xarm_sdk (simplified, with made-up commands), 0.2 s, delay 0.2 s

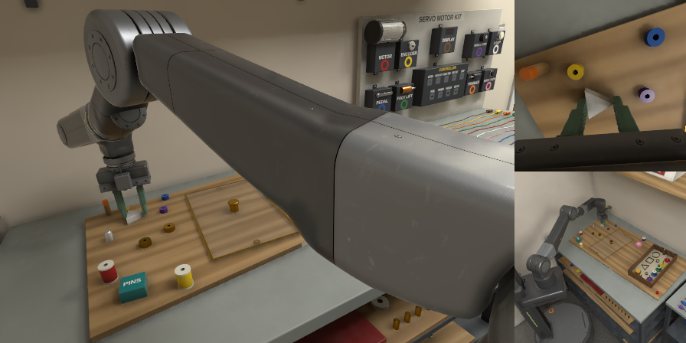R 619 517 35, 0 0 -100, 31 -95 0, 37. Base. Camera -32 171 381, 93 4 -38, 1 -100 -9
arm.set_servo_cartesian([618.6, 516.6, 35.0, -180.0, 0.3, 18.1])
arm.set_gripper_position(285)
base.move(0.0, 0.0, 0.0)

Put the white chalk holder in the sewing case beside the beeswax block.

arm.set_servo_cartesian([631.8, 468.9, 62.3, -180.1, 0.3, 14.4])
arm.set_gripper_position(253)
base.move(-0.1, 0.0, 0.0)
